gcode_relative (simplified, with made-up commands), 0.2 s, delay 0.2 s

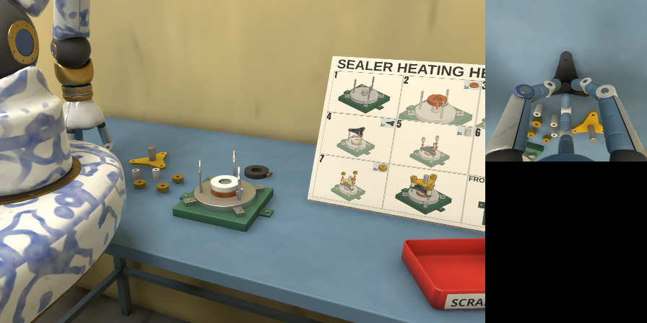R 384 191 33, -1 0 -100, 100 1 -1, 20, tips 0 -18 147, 15 9 147, -16 9 147. Base. Camera -280 -458 404, 85 35 -39, 38 -92 0

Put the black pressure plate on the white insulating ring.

G91 G1 X0.0 Y0.2 Z-0.9 A0.0 B0.0 C0.0 S19.9
